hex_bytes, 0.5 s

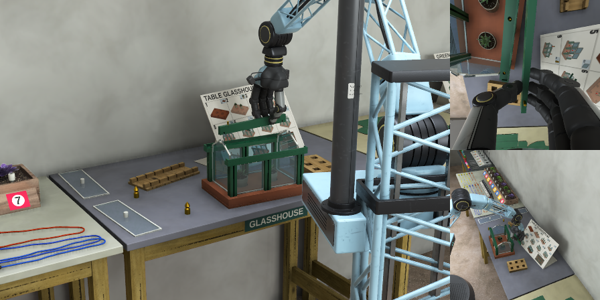R 143 592 2199, -5 100 8, -56 -9 82, 5, tips 0 -15 175, 30 14 178, 0 13 178, -30 13 177. Base. Camera 792, 0 31 95, 100 1 0

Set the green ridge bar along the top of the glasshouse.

A9E3F46178027EA955FFF800800800800800800800800800800800800800800800
